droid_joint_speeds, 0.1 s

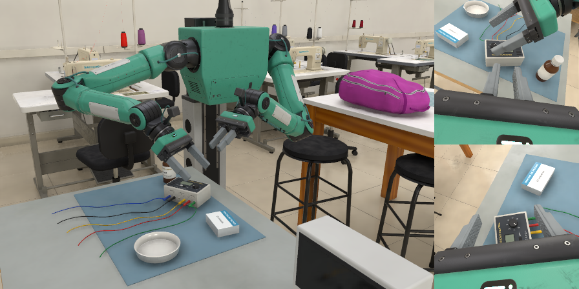R joints 9 76 -16 110 -96 39 -11, 595 -433 95, 67 39 -64, 50 -87 -1, 88. L joints 44 -11 -57 89 -141 58 -3, 530 -326 127, 25 -83 -49, -96 -29 0, 22. Torso joints 631. Camera 1469 -894 499, -81 49 -32, 52 86 0

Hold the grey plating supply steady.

[0.56, 0.26, -0.75, 0.01, 0.17, -0.29, 0.04, 0.20, 0.01, 0.00, 0.01, 0.01, 0.00, 0.01, 0.01, 0.80, -0.008]
